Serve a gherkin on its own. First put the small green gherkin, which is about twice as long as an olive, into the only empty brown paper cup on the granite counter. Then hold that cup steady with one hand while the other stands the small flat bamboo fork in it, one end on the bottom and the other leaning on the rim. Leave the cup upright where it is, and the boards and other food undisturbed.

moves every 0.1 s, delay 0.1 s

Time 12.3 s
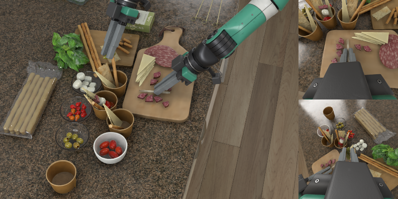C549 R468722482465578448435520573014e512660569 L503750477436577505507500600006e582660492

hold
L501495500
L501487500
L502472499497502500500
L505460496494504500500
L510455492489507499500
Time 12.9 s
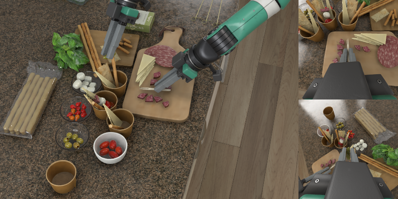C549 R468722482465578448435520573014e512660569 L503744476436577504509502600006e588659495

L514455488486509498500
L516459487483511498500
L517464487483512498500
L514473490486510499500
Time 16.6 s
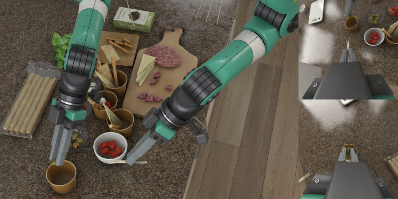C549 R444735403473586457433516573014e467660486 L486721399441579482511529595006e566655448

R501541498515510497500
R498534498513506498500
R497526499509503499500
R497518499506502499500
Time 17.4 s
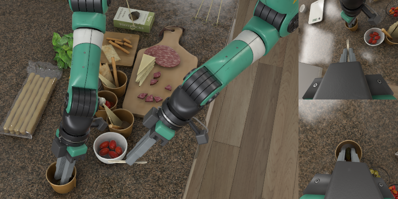C549 R443751402472593477442502581024e465654462 L486721399441579482511529595006e566655448

hold
hold
hold
R501496501499500500500 L500500500500500500506
R502490501497499500500
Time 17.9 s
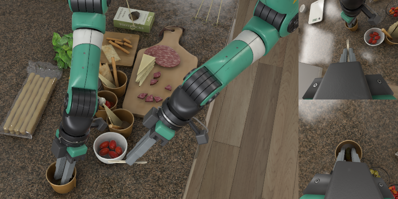C549 R443751402472593477442503581021e465654462 L486721398441579482511529595006e566655448

R504481503494498500500
R505473504491497501500
R505470505489497501500
R503472504488496501500
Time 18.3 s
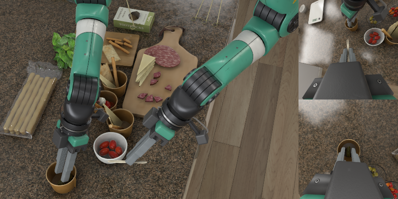C549 R445743403472590467439510579021e466659477 L486721399441579483511529595006e566655448

R501481502491494501500
R500490501493491502540 L500500500499500500500
R499496501495486503540 L500500499497503499500
R499499502495482504540 L499501498495507498500
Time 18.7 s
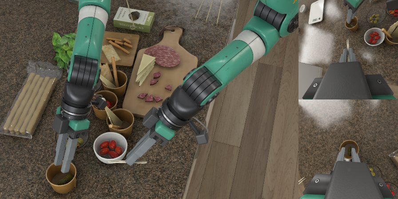C549 R445737404475586456431516570025e467660486 L486721399441579482512530595006e566655448

R498499502495480505540 L498501496492512498500
R498500501495479506540 L498502495490515497500
R498500502495479506526 L498502495488517496500
R498500502495479505500 L498502494487518496500
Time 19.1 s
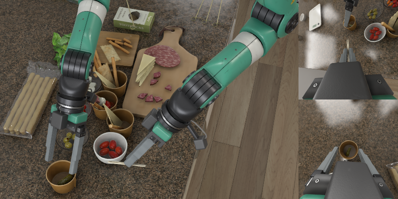C549 R444737404483582445414515549080e467660492 L486722397441579483529540587006e564655448

R498500502495478505500 L498502495487519496500
R499500502495478506500 L497502494487518496500
R499500503496478506500 L494502495487518496500
R499500503496479505500 L489503497488518496500
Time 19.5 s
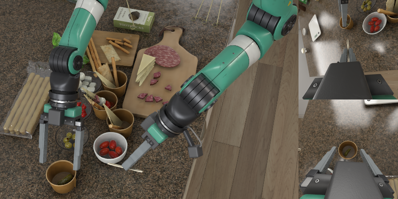C549 R444738405493578437403511524080e468660494 L484723395441579484550551570006e562656446

R499500502496479505500 L480503500488519496500
R499499502495480505500 L470502502488519496500
R500499502495479506500 L462502504488519495500
R499500502495479506500 L458502505489519495500
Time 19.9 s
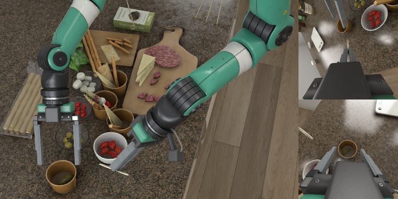C549 R443737406506574433400506498080e468660492 L475724395442580485567557547006e558658439

R500501501496482505500 L457502505489519496500
R500505500497486503500 L457502506489518496500
R502512497498491502500 L458502506489518496500
R501518493 L459501506489517496500
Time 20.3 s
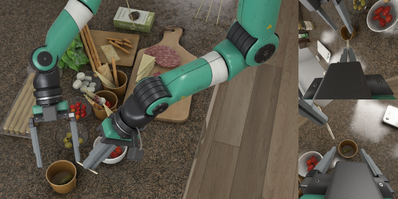C549 R443739406515571431402500479080e464660488 L459725397444582487579558522006e547660430

R502523490 L467501504491515496500
R502524490 L476501503494511497500
R502521492 L487500501497506499500
R501515495 L494500501
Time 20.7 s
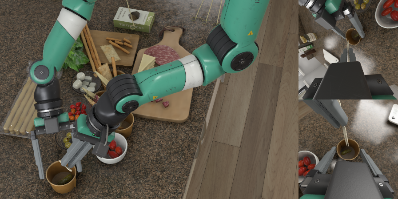C549 R444747402516571431402500478080e458659479 L449725398445583488583556505006e538660427

R501508497
hold
R500501500
hold
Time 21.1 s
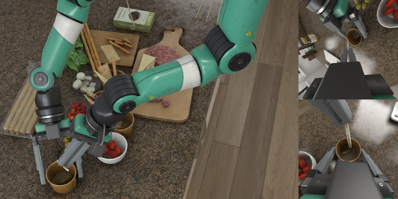C549 R444749402515571431402500478080e456658476 L449725398445583488583556504006e538660427

hold
R500500500500500500497 L500500500500500499509
R500501500500500500496 L500501500
L499503501
R500501500500500500497 L499505502500500499500
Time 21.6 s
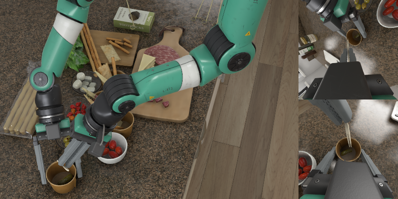C549 R444750402515571431402500478076e456658476 L449726398446583488583555504006e538660426

R500501501 L499506502501501498500
R500501501501500500497 L499507502501501497500
L498508502501500497500
R500500500500500500497 L498509504501500496500
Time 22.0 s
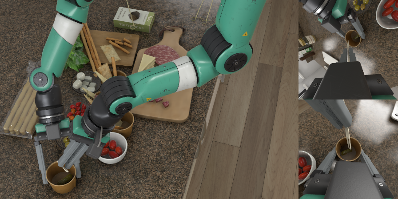C549 R444750402515572432402500478070e456658476 L448728399448585489585553504006e536660426

L498509504
L499509503501501496500
L499510503501501496500
L498510503501501496500
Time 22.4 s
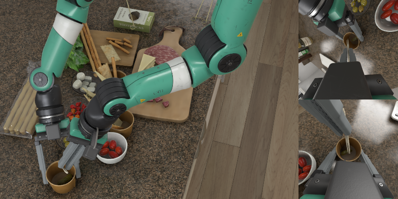C549 R444750402515571432402500478068e456658476 L448732400452587490587549504006e532659425

L497514502502500494500
L497517501503500491500
L496519499503501489500
L496519499504501488500
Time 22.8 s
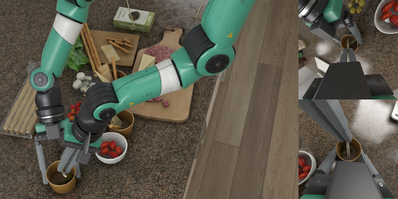C549 R444750402515571432402500478068e456658476 L446737401460592493592540505006e524657422

L497518499504501489500
L497514499504501489500
L498512499503501490500
L497509499503501492500
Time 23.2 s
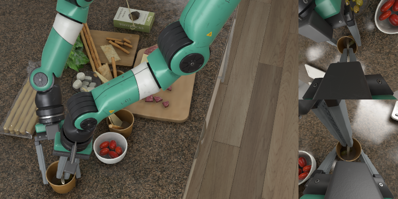C549 R444750402515571432402500478068e456658476 L445743401473596498596527506006e511651418

L499506499502500495500
L500503500501500497500
hold
L500501500500500499510
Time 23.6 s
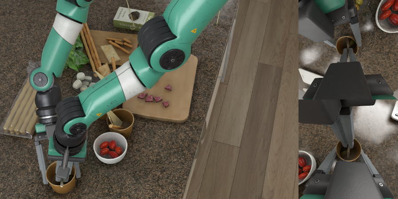C549 R444750402515571432402500478068e456658476 L445745400478598500597522506006e504647415

L500500500500500500506
L500500500500500500500
hold
L500500500
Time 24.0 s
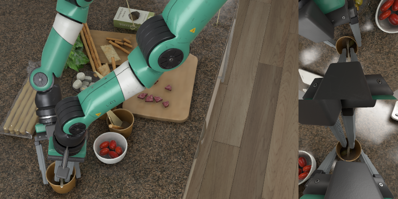C549 R444750402515571432402500478068e456658476 L445745400478598500597522506012e504647415

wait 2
L500497500499500503500
R500500500500500500512 L501493500498500506500
L504486500496499511500
L506478500495499516500
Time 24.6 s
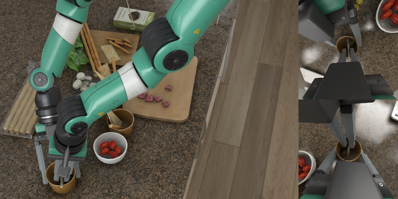C549 R444750402515571432402500478070e456658476 L445743400474596499596526505012e512652418

L512472503494499518500
L520468506494499518500
L530468511494499517500
L536470513495499515500
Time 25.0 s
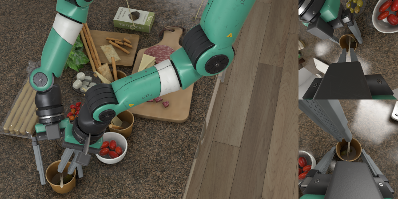C549 R444750402516571432402500478080e456658476 L450733402454588491589546504012e536660426

R500496502 L532478511497499511500
R499490506 L522485507498499507500
R499479513501500501500 L511493504499500504500
R501469520501501502500 L504497502
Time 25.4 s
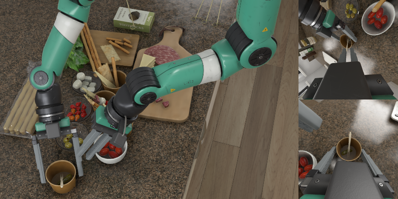C549 R444748403516571432403500478080e460659481 L460725405444582487582557503012e552660431

R507461528503502504500
R513457533505503506500
R517460533505504507500
R516465529505505507500
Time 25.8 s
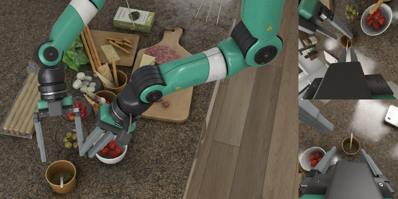C549 R447734413510575435402496480080e473660501 L461725406443581487581558503012e552660431

R512476520503503505500
R507485511502502503500
hold
hold
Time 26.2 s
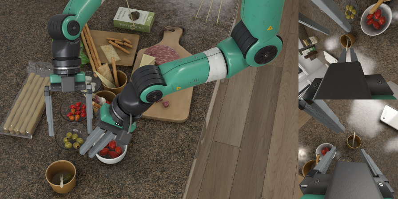C549 R451725420502578438402490484080e477658509 L461725406443581487581558503012e552660431

R501500500
hold
hold
hold
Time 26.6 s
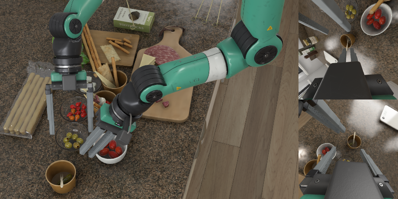C549 R451725421502578438402490484080e477658510 L461725406443581487581558503012e552660431

hold
hold
hold
hold
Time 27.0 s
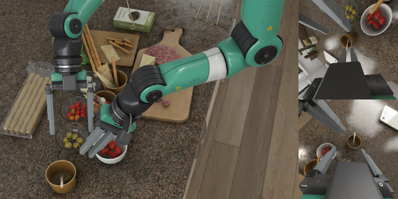C549 R451725421502578438402490484080e477658510 L461725406443581487581558503012e552660431

done
